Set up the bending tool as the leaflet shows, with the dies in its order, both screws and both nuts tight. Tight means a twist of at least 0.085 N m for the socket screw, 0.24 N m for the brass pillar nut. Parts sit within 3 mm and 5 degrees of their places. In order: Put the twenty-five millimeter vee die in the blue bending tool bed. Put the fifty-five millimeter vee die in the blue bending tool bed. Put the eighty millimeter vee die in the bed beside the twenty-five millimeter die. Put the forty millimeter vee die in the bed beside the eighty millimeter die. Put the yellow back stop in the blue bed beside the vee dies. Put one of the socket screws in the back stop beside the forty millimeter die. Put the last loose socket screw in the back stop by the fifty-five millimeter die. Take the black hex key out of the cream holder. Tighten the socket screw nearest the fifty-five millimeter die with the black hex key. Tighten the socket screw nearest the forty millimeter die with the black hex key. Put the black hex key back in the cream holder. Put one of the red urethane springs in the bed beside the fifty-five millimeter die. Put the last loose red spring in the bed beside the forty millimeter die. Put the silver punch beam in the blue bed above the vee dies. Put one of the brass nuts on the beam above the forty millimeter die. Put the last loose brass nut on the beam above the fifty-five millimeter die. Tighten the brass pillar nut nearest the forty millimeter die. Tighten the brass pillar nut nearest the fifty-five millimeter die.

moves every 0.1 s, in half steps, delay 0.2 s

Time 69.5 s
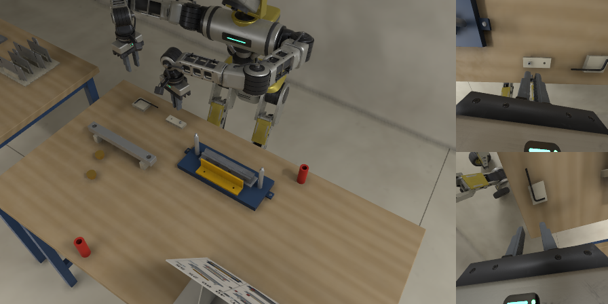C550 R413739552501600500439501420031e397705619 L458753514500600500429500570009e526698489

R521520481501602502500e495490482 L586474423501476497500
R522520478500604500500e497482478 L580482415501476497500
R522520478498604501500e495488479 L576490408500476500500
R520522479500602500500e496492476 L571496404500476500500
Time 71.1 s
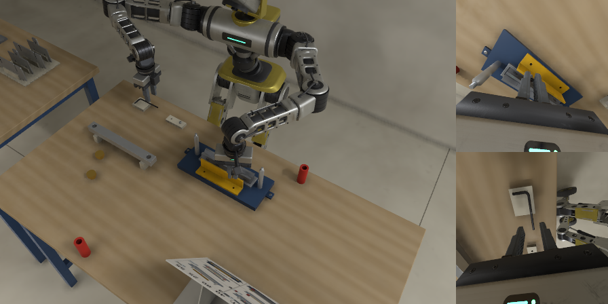C550 R430761536500600501546500589031e394700598 L510754436500600501401500511009e570701475

R500508500 L498530501500500500500
L498520501
hold
hold
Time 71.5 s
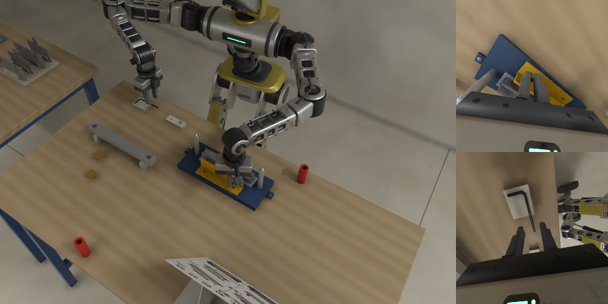C550 R430765535500600500554500584031e394701598 L510763433500600500400500509009e569705475

hold
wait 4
L501502502
L503504505
L502508503
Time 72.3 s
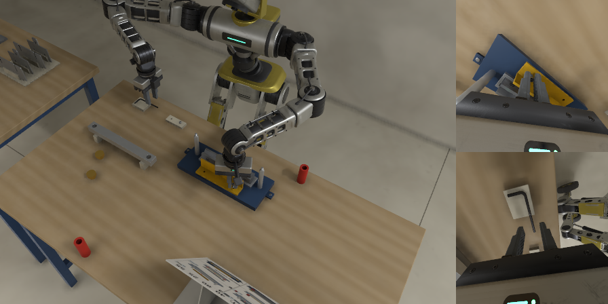C550 R430765535500600500554500584031e394701598 L510764434500600500400500509009e569706475

L501508502
L500508500
L500508500
L500510500
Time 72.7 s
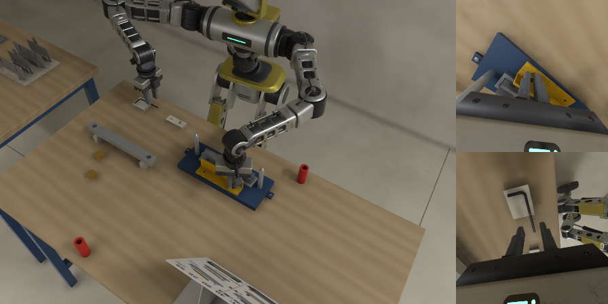C550 R430765535500600500554500584031e394701598 L510765434500600500400500509009e570707475

L500508500
L498508501
L498508501
hold
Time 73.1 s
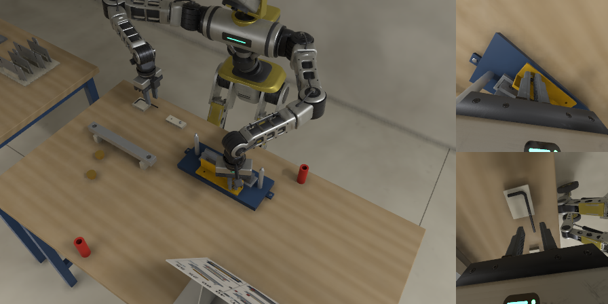C550 R430765535500600500554500584031e394701598 L510767434500600500400500509009e570707475

hold
L499506503500514500500
L499506503500528500500e500494500
L498506501502534499500
L498506501502534499500
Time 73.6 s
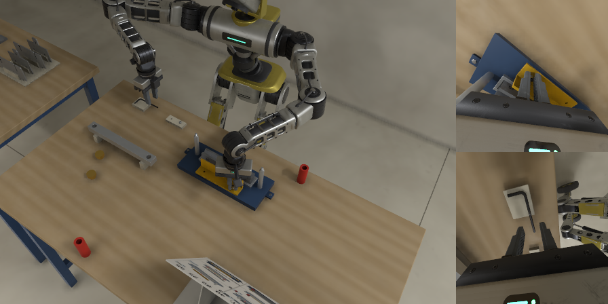C550 R430765535500600500554500584031e394701598 L510767434500600499401500513009e570708474

L499506503500534500500
L499506503500534500500
L499506503502534499500
L499506503502534499500
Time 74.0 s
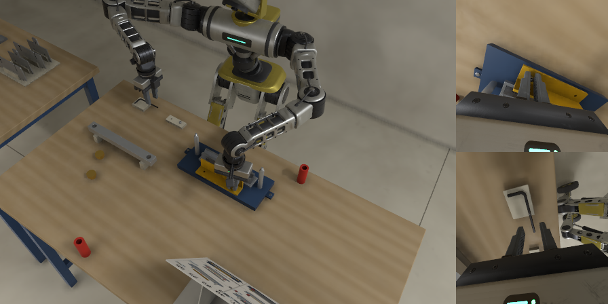C550 R430765535500600500554500584031e394701598 L510767434500600499407500538009e570707475

L499506503500534500500
L499504503500534500500
L499504503502532499500
L499502503502528499500
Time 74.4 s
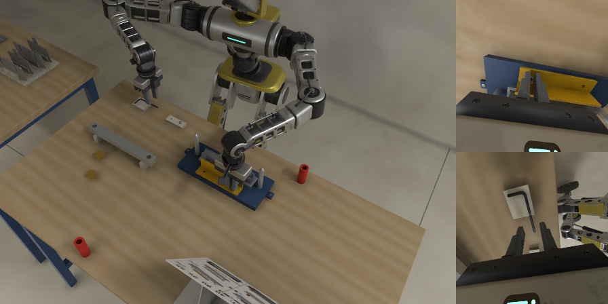C550 R430765535500600500554500584031e394701598 L510767434500600499420500560009e570708474

L499500503500516500500
L501496502500506500500
hold
R500500500
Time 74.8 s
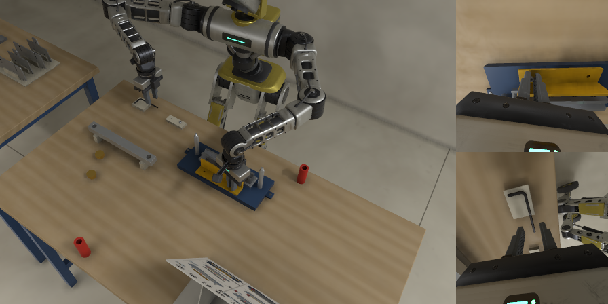C550 R430765535500600500554500584031e394701598 L509767434500600499433500574009e570708474

hold
hold
L501496502502500499515
L501496502502500499506
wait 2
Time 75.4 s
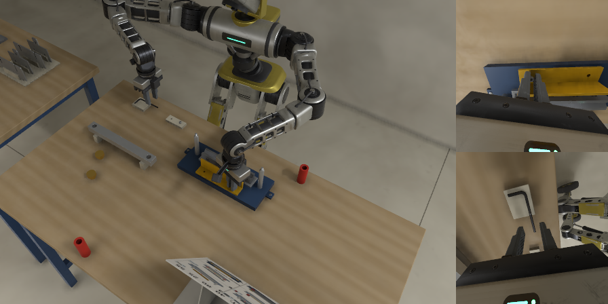C550 R430765535500600500554500584031e394701598 L509767434500600499433500574009e569708474

hold
hold
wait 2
L500490500
L500476500
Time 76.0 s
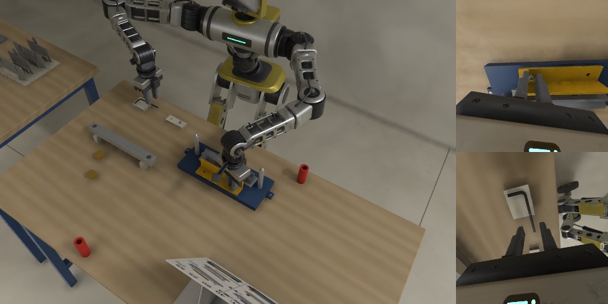C550 R430765535500600500554500584031e394701598 L510767435500600500433500574015e569708474

L498460501e498476501
L499448506e501470502
L497444521e509468503
L493448541500498500513e517474503
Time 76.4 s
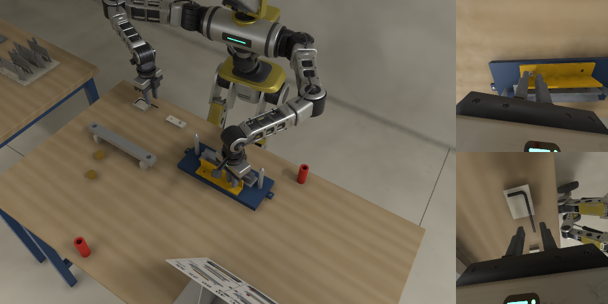C550 R430765535500600500554500584031e394701598 L509760435500600500433500574015e569705475

L485460568e522480504
L476472591500498500500
L471482604
L464490611503498501500
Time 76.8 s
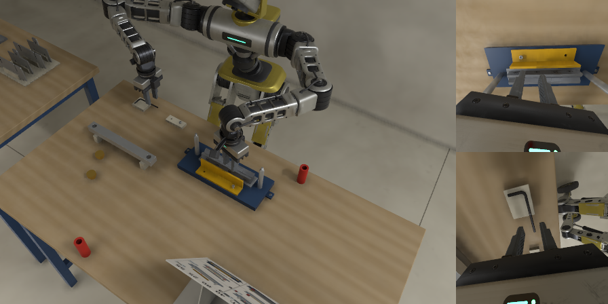C550 R430765535500600500554500584031e394701598 L508751444500600500433500574028e572699475

L457496611503496501500e477488501
L450498608e462486501
L444504607500498500500e446490502
L439508603500498500500e433494504
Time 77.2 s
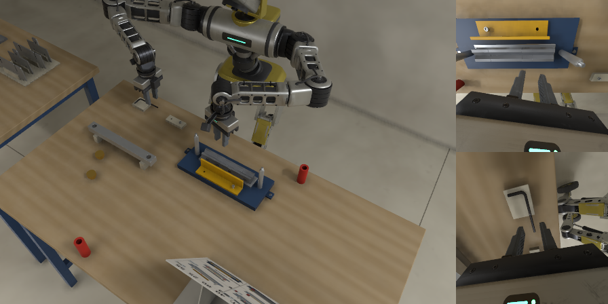C550 R430765535500600500554500584031e394701598 L499748471500600500431500572028e571697476

L433514598502496499500e422496509
L426518591
L420524582501498502500
R500500500 L415530574501496502500
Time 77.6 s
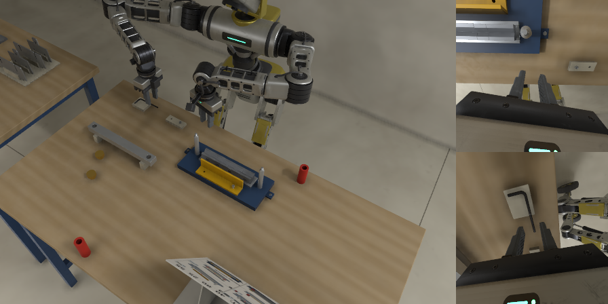C550 R430765535500600500554500584031e394701598 L484750493501600500429501571028e557695477

L415540560
L421544544500498500500e421518536
L440544526498498501500
L459542511499498503500
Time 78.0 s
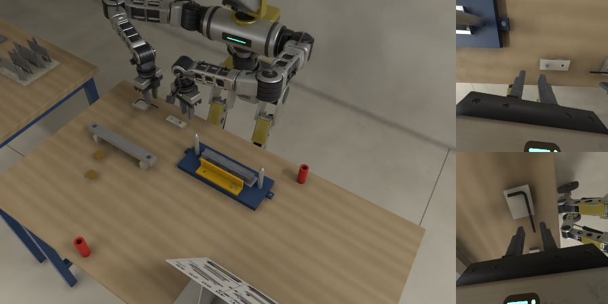C550 R430765535500600500554500584031e394701598 L466758508501600500428500569028e536698483

L479532502
L493520500
hold
hold
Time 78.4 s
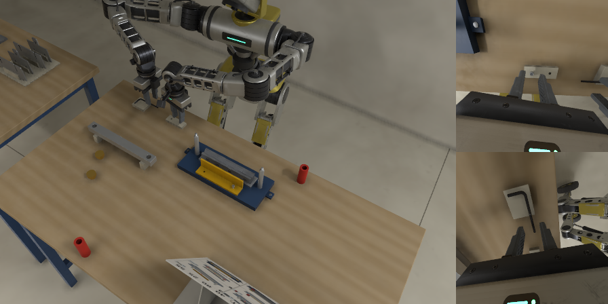C550 R430765535500600500554500584031e394701598 L458765511500600500427500568028e526703488

hold
L500500500
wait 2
L500512500
L501522502
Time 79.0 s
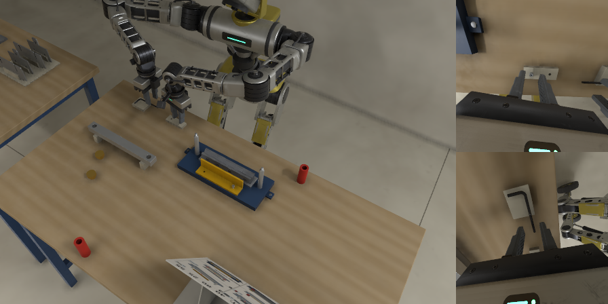C550 R430765535500600500554500584031e394701598 L458766511500600500427500568028e526703488

L501526502
L500524500
L500514500
hold
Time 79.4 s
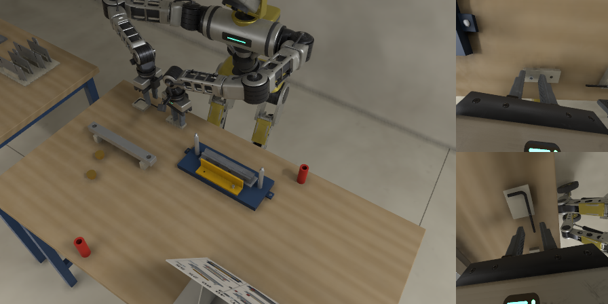C550 R430765535500600500554500584031e394701598 L458771511500600500427500568028e526706488

hold
L500500500500500500472
hold
hold
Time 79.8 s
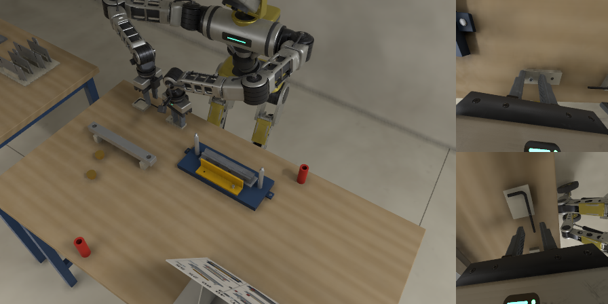C550 R430765535500600500554500584031e394701598 L458772511500600500427500568028e526707488

hold
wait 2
L500490500
L500478500
L501460497
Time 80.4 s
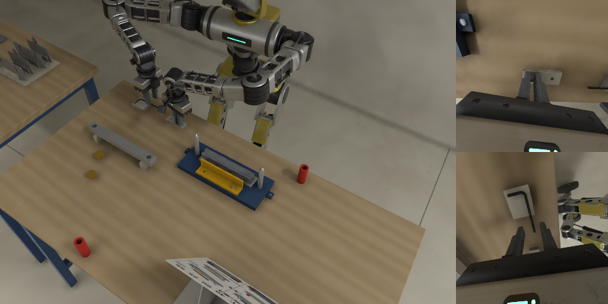C550 R430765535500600500554500584031e394701598 L458772511500600500427500568008e526707488

L502444496500498500500
L504430492500494500500e507458500
L508418483499490498500e512454499
L516416463502484499500e524456493
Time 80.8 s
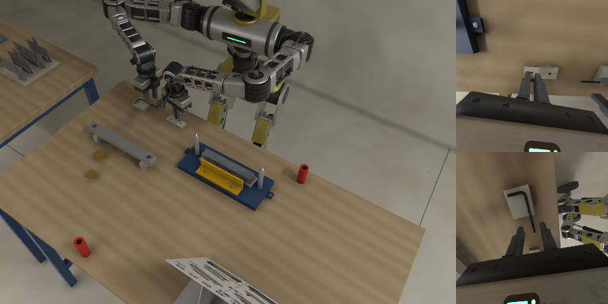C550 R430765535500600500554500584031e394701598 L458765511500600500427500568008e527703488

L524422443502480499500
L532434426500480500500
L538448414500480500500
L542466402499480498500
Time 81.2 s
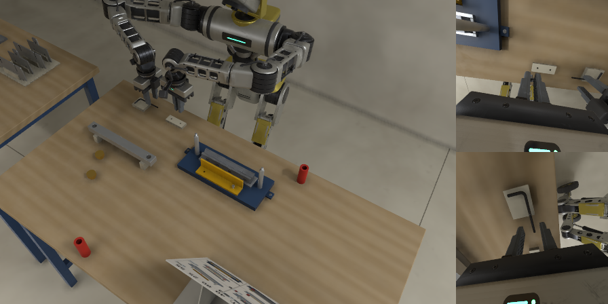C550 R430765535500600500554500584031e394701598 L461748505500600500420500561008e532693486

L543480396499480498500
L545494395500480500500e542498484
L546508397500480500500
L546524399498480501500
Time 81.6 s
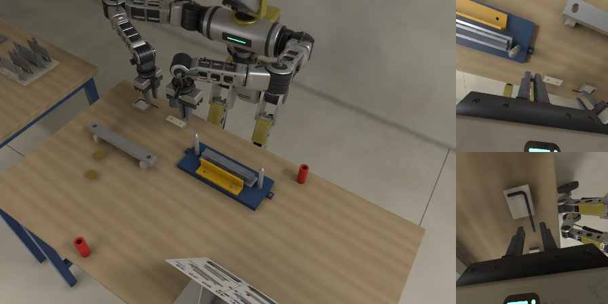C550 R430765535500600500554500584031e394701598 L471737482500600500411500546008e542691482

L541540407499478498500
L532556423499478498500
L524566443498480501500
L516568463498486501500e510526493
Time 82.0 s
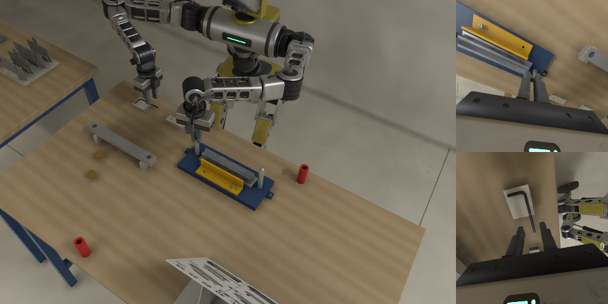C550 R430765535500600500554500584031e394701598 L481742460500600501405500531008e550694479

L508564480500490500500
L503554493
L502544499
L500530500
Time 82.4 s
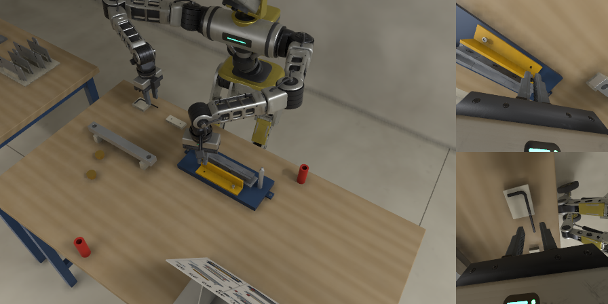C550 R430765535500600500554500584031e394701598 L485756451500600500402500520008e552701477

L498518501
L498508501
hold
hold
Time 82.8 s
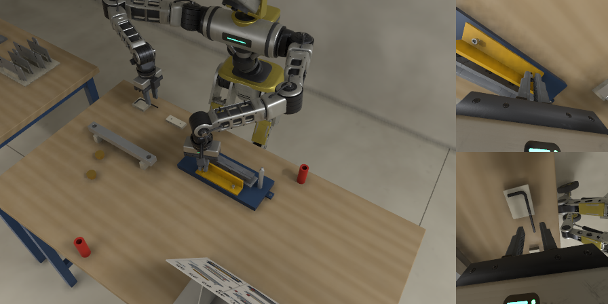C550 R430765535500600500554500584031e394701598 L485763450500600500402500519008e552705477

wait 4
L502502499
L502504499
L501506502
L501508502
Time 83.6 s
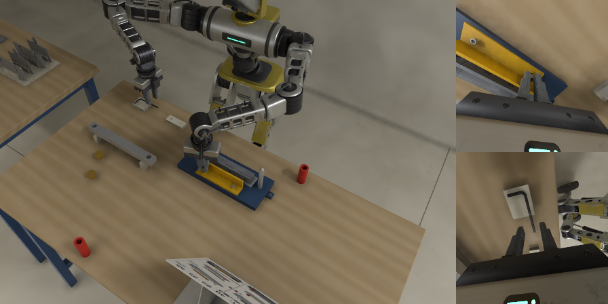C550 R430765535500600500554500584031e394701598 L485764450500600500402500519008e552705477

L500508500
L500508500
L500508500
L500508500
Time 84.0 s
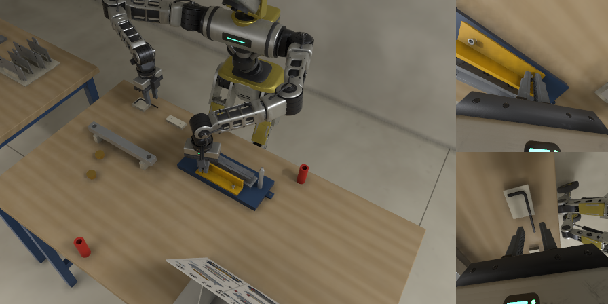C550 R430765535500600500554500584031e394701598 L485766450500600500402500519008e552706476

L500508500
L500506500
L500506500
hold
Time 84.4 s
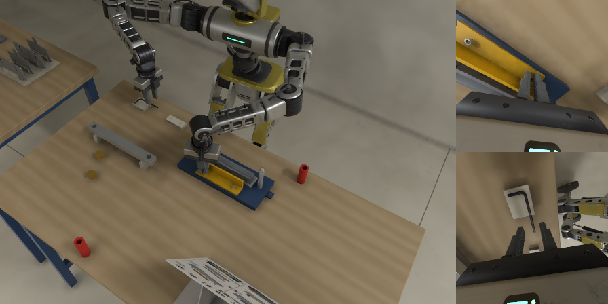C550 R430765535500600500554500584031e394701598 L485767450500600500402500519008e552707476

hold
L500506500500514500500
L498506501500528500500
L498506501500534500500
L498506501500534500500
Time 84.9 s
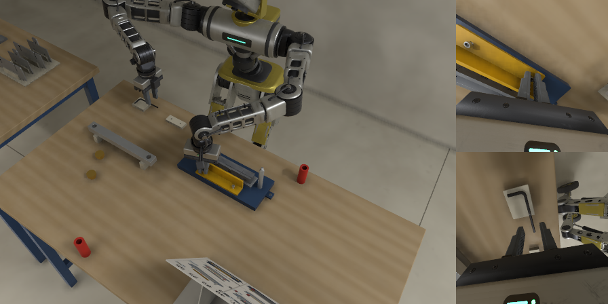C550 R430765535500600500554500584031e394701598 L485767450500600500403500526008e552707477

L498506501500534500500
L498506501500534500500
L498506501500534500500e501494502
Re500494500 L498506501500534500500
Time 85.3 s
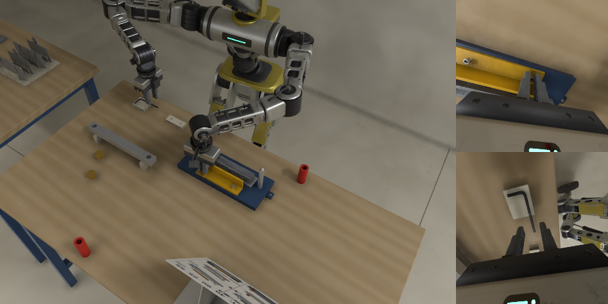C550 R430765535500600500554500584031e394701598 L485767451500600500413500550008e551707477

L498504501500534500500
L499504503500534500500
L499504503500532500500
L499502503500528500500
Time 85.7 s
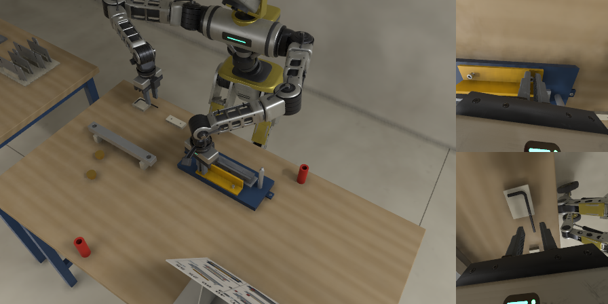C550 R430765535500600500554500584031e394700598 L484767451500600500429500570008e551706477

L500500500500516500500
L500496500
L500496500500502500500
hold
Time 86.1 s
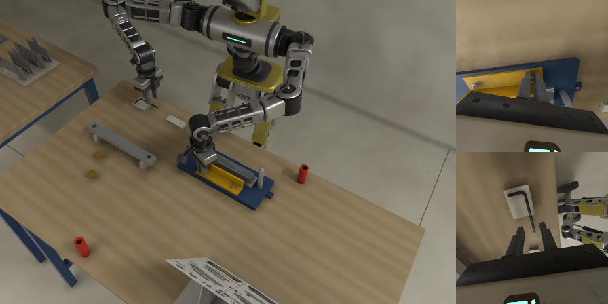C550 R430765535500600500554500584031e394701598 L484767451500600500441500581008e551706477

hold
L500496500500500500514
L500496500500500500506
hold
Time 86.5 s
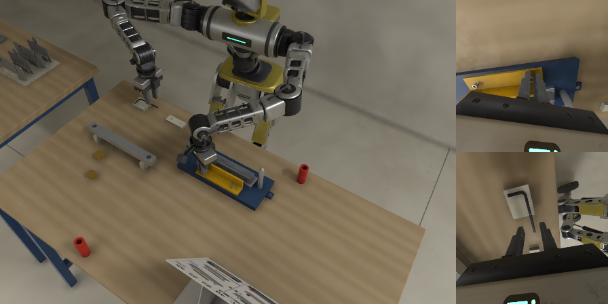C550 R430765535500600500554500584031e394701598 L484767451500600500441500581008e551706477

hold
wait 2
R500506500
R503514501
R503524501
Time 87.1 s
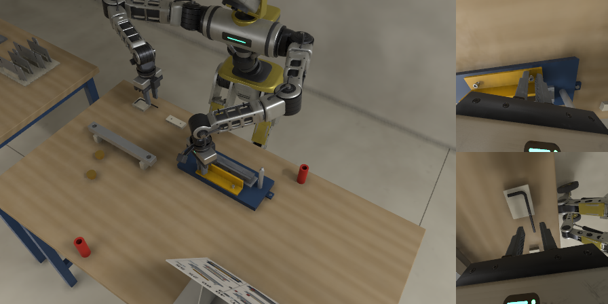C550 R430765535500600500554500584031e394701598 L484767451500600500441500581014e551706477

R501528502
R500524500
R500518500
hold
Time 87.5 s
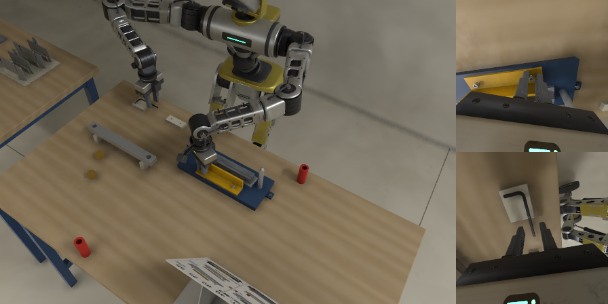C550 R430770536500600500554500584031e394702597 L484767451500600500441500581014e551706477

R500502500
R500500500500500500469
hold
hold
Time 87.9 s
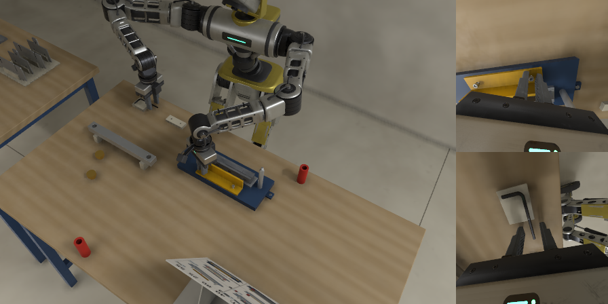C550 R430772535500600500554500584029e394703596 L484767451500600500441500581014e551706477

hold
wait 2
R500488500 L500490500
R500476500501498502500 L500476500
R502462499502488503500 L501458502
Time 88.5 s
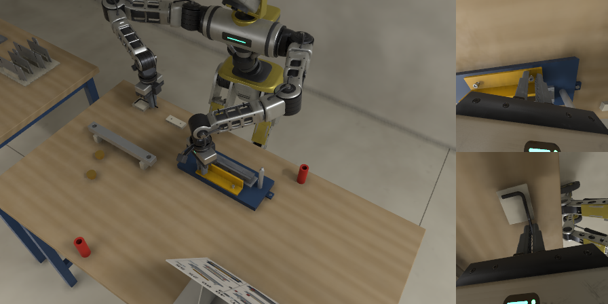C550 R430772536500600500554500584004e394703596 L484767451500600500441500581014e551706477

R503454498502474506500 L501446502500496500500
R508454494503448512500 L503440505499482498500
R516458492505426518500e506468462 L506440513496466493500
R528462484503410522500e509462453 L513446523492442488500
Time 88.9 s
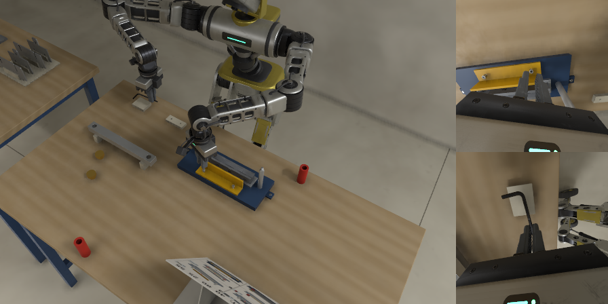C550 R431763535496600501541501591004e394700596 L484756451500600499439501579014e552702477

R539466476500402522500e514466445 L518454534491422487508
R552468470496400522500e519466442 L521460542492410484500
R562468463491400523500 L522464548495402479500
R571466459485398520500 L524468554499400477500e482474512
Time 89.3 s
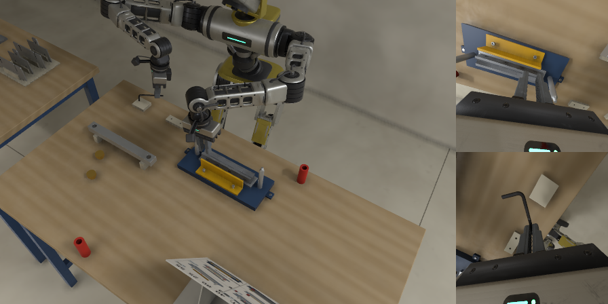C550 R437756532482598496481501598004e396693586 L487746456508600496413509549016e552695478

R579466456481398515500 L524468556502400477500e488462515
R584468456479398512500 L523470559507400478500e498466511
R586470456477398508500 L521472563511400481500e509480503
R587474458475400502500 L519476564515398483500e528490495
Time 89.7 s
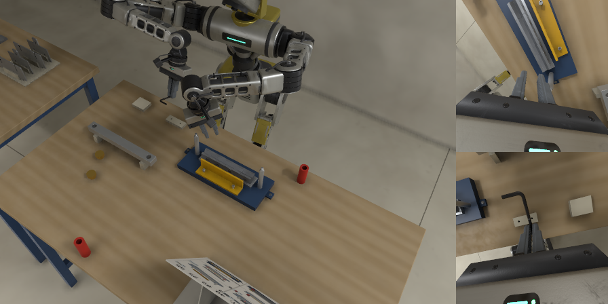C550 R454747522482592466412501548004e401687575 L493738469525596510409527468022e549688481

R584474463476400497500 L516476564517400486500e545494492
R575476471477402494500 L514476560519404489500e561494490
R563482479479406490500 L510478558522406493500e574504489
R549486487481414486500 L507480550519412497500e584506492
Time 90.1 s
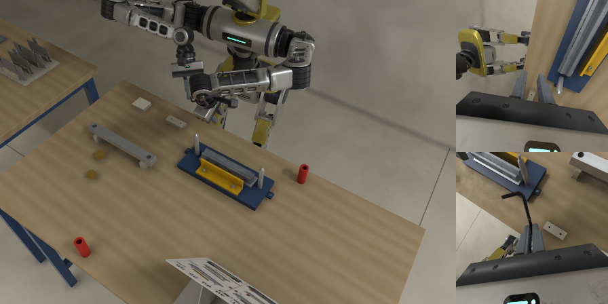C550 R471742514510585449402500481004e401687573 L496733482521592535451540423022e555684480

R537488490486424486500 L504482545519416499500e589502500
R527490497488434486500e491552501 L503482544519416504500e599498508
R517494500492448488500e494554494 L503480544520408508500e614496520
R508498502494466492500 L501478540519404511500e619498531
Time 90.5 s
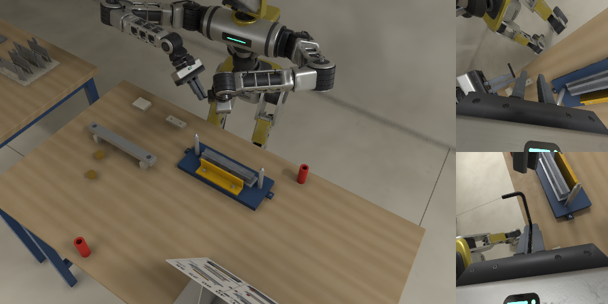C550 R484739511553575460439500421004e398695577 L498728494489584553517554418022e573684479

R506498501496484498500 L502478535517408515500e613500540
L501482526513420515500e594496543
R500500500500500500500 L501486516509442511500
L501490509506464506500
